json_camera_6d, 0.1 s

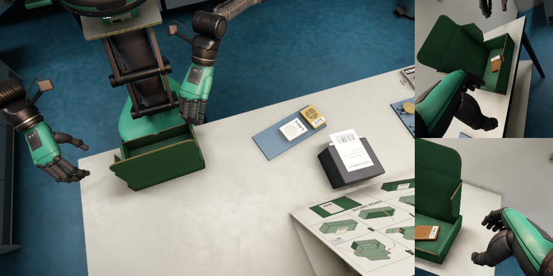R -323 57 628, 44 38 81, 24 82 -51, 63, tips 15 8 124, 21 86 125, 4 85 126, -13 86 121, -28 89 109. L -32 -92 690, 13 46 88, 47 -81 35, 77, tips 15 -1 124, 21 -93 125, 4 -93 125, -12 -94 121, -27 -95 107. Base. Camera 1565, -2 -40 -92
{"right": {"position": [-0.323, 0.057, 0.628], "rotation": [0.866, -0.419, -0.272, 0.237, 0.824, -0.514], "gripper": 0.063, "thumb": [0.015, 0.008, 0.124], "index": [0.021, 0.086, 0.125], "middle": [0.004, 0.085, 0.126], "ring": [-0.013, 0.086, 0.121], "little": [-0.028, 0.089, 0.109]}, "left": {"position": [-0.032, -0.092, 0.690], "rotation": [-0.870, -0.372, 0.324, 0.475, -0.809, 0.347], "gripper": 0.077, "thumb": [0.015, -0.001, 0.124], "index": [0.021, -0.093, 0.125], "middle": [0.004, -0.093, 0.125], "ring": [-0.012, -0.094, 0.121], "little": [-0.027, -0.095, 0.107]}, "base": [0.000, 0.000, 0.000]}

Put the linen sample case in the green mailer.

{"right": {"position": [-0.324, 0.058, 0.628], "rotation": [0.867, -0.418, -0.271, 0.237, 0.824, -0.514], "gripper": 0.063, "thumb": [0.015, 0.008, 0.125], "index": [0.021, 0.086, 0.125], "middle": [0.004, 0.086, 0.126], "ring": [-0.013, 0.086, 0.121], "little": [-0.028, 0.088, 0.109]}, "left": {"position": [0.012, -0.097, 0.690], "rotation": [-0.926, -0.254, 0.279, 0.347, -0.863, 0.366], "gripper": 0.068, "thumb": [0.015, -0.007, 0.124], "index": [0.021, -0.087, 0.125], "middle": [0.004, -0.088, 0.125], "ring": [-0.012, -0.089, 0.121], "little": [-0.027, -0.091, 0.109]}, "base": [0.000, 0.000, 0.000]}
